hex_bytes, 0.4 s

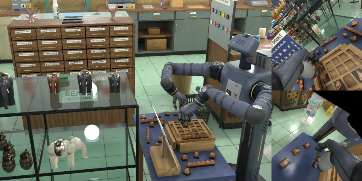R 285 960 1871, -1 100 -2, 97 1 24, 25, tips 15 27 124, 24 67 125, 7 67 125, -10 41 65, -21 40 59. L 282 905 1587, -2 100 0, 99 2 15, 9, tips 15 -34 124, 24 -58 125, 7 -58 125, -10 -43 56, -22 -42 51. Camera 1828, 0 41 91, 100 0 0

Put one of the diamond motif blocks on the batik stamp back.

B118299887FA8015F2BD48008008008008008008008008008008008008008008008FC79D9C680D7FB7FDFFF800800800800800800800800800800800800800800800
